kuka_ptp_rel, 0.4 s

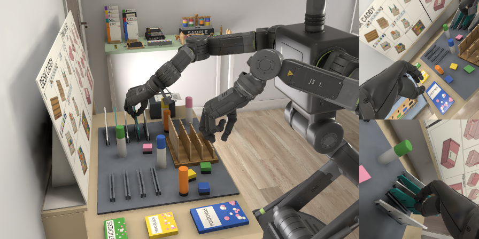R joints 87 23 -90 82 35 -84 51, 631 -147 101, 9 -45 -89, 100 7 7, 0, tips 15 39 124, 23 53 126, 6 53 125, -10 42 57, -22 41 51. L joints 116 79 -94 116 87 -69 24, 451 339 239, 0 0 -100, -97 25 0, 14, tips 15 -32 125, 23 -62 125, 6 -61 126, -10 -40 66, -21 -39 59. Torso joints 255. Base. Camera 693 1106 676, -17 -88 -44, -98 19 -2

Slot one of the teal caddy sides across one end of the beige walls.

R: PTP_REL {A1 3.52, A2 3.16, A3 1.15, A4 3.93, A5 3.74, A6 2.66, A7 -6.57}
R: SET_ring({ring_x 0.3, ring_y 1.7, ring_z -0.7})
R: SET_little({little_x -0.4, little_y 1.0, little_z -0.9})
L: PTP_REL {A1 -0.13, A2 -0.02, A3 -0.10, A4 -0.08, A5 -0.06, A6 0.15, A7 -0.05}
L: GRIP(13.7)
